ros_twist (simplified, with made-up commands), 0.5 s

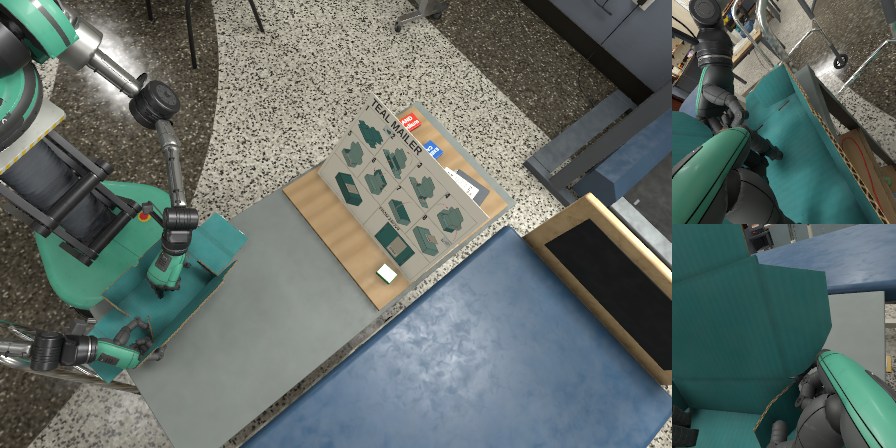R 571 -158 37, 6 80 -60, 97 -18 -14, 21, tips 16 22 106, 16 74 108, 6 44 74, -10 40 66, -22 40 59. L 514 -39 15, 14 -1 -99, 5 100 -1, 60, tips 14 6 125, 13 -93 127, 7 -45 63, -10 -43 56, -22 -42 51. Base. Camera 910 -119 1141, -11 37 -92, 84 53 12

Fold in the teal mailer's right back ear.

right_twist: {linear: {x: 0.005, y: 0.000, z: -0.007}, angular: {x: 0.00, y: 0.00, z: 0.00}}
right_gripper: {position: 0.000}
right_thumb: {thumb_x: 0.001, thumb_y: 0.029, thumb_z: -0.010}
right_index: {index_x: 0.007, index_y: -0.036, index_z: -0.013}
right_middle: {middle_x: 0.000, middle_y: 0.000, middle_z: -0.009}
right_ring: {ring_x: 0.000, ring_y: 0.000, ring_z: -0.009}
right_little: {little_x: 0.002, little_y: 0.000, little_z: -0.006}
left_twist: {linear: {x: 0.000, y: 0.000, z: 0.000}, angular: {x: 0.00, y: 0.00, z: 0.00}}
left_gripper: {position: 0.046}
left_thumb: {thumb_x: 0.000, thumb_y: 0.000, thumb_z: 0.000}
left_index: {index_x: 0.000, index_y: 0.000, index_z: 0.000}
left_middle: {middle_x: 0.000, middle_y: 0.000, middle_z: 0.000}
left_ring: {ring_x: 0.000, ring_y: 0.000, ring_z: 0.000}
left_little: {little_x: 0.000, little_y: 0.000, little_z: 0.000}
cmd_vel: {linear: {x: 0.000, y: 0.000}, angular: {z: 0.000}}
